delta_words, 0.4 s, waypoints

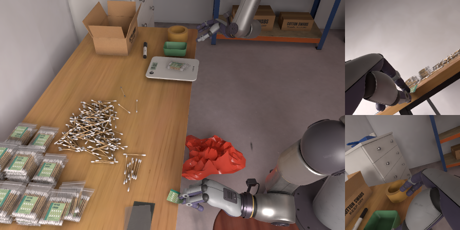R 117 589 1182, -87 48 11, 12 -1 99, 89, tips 16 -1 137, 27 104 138, 5 104 138, -11 30 88. L 23 686 401, -83 54 9, 54 84 -7, 0, tips 17 -42 139, 23 -57 138, 6 -38 100, -11 -31 88. Camera 695, -1 68 73, 100 1 0

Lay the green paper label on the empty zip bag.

R open 1t500500500i500500500m500500500r500500500 L left 3 up 13 away 1 tipright 4t501481493i499516494m500503494r500502494
